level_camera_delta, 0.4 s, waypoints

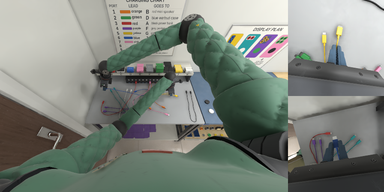R -306 608 503, -34 94 -1, -4 0 100, 15. L 239 717 524, 25 97 0, -3 0 -100, 3. Base. Head -9 54. Camera 1549, 0 82 58, 100 0 0

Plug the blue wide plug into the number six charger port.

R500500500500500500485 L550502485499507498501 B500500500
